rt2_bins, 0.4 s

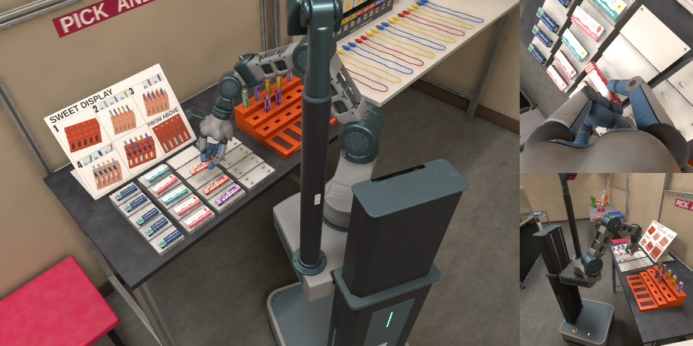R 393 329 942, -16 44 -88, 34 -82 -47, 0, tips 0 23 127, 15 0 159, 0 -18 94, -20 0 162. Base. Camera -615 425 1875, 68 -18 -71, -31 -95 -6

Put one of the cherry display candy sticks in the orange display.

0 136 77 136 114 92 162 255 128 128 128 128 128 128 128 128 128 128 128 128 128 128 128
